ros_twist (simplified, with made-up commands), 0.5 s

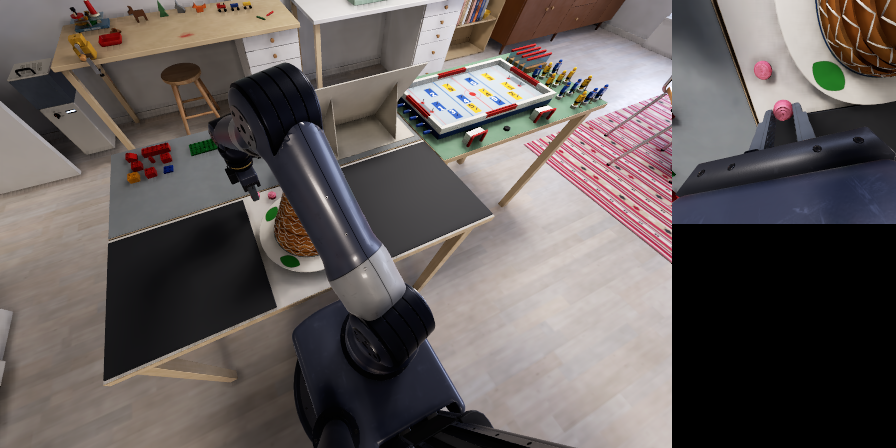R 579 154 74, -1 0 -100, -99 -12 1, 27. Base. Camera 5 126 694, 50 -22 -84, -40 -92 0

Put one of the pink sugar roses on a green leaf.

twist: {linear: {x: -0.051, y: -0.022, z: 0.000}, angular: {x: 0.00, y: 0.00, z: -0.61}}
gripper: {position: 0.024}
cmd_vel: {linear: {x: 0.000, y: 0.000}, angular: {z: 0.000}}
